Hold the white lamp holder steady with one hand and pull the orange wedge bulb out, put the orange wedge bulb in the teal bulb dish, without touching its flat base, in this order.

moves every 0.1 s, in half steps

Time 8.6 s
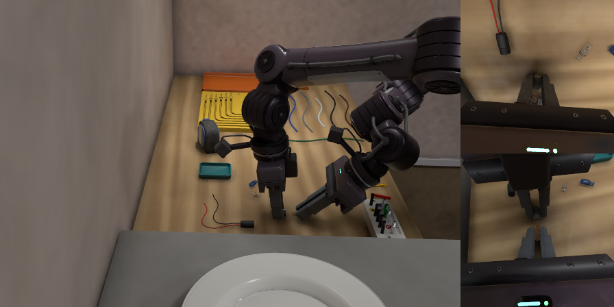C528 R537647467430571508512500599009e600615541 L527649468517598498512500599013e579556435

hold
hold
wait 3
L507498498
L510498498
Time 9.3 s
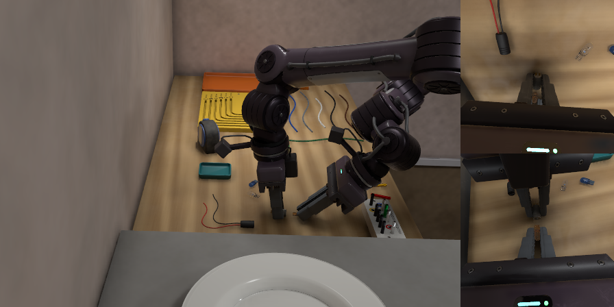C528 R537647466430571508512500599009e601615541 L527649468517598498512500599013e579556434

hold
L504498498
hold
L504498498499500502521
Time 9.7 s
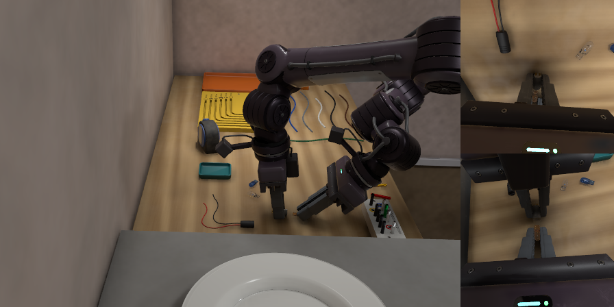C528 R537647466430571508512500599009e601615541 L528649468517598498512500599013e579556434

R503496503
R503494503
R503490505
R503484508
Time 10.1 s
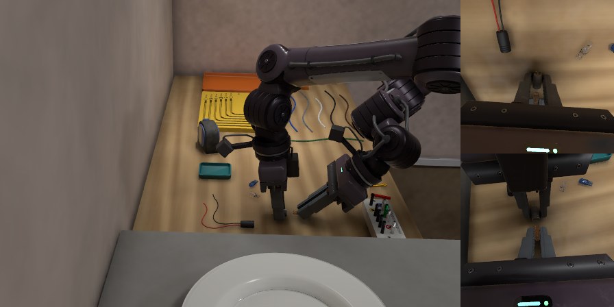C528 R537646467430571508512500599009e601616541 L528648468517599498512500599026e578556433

R504482511
R505480512
R503480518 L506494500
R501482527 L504486498
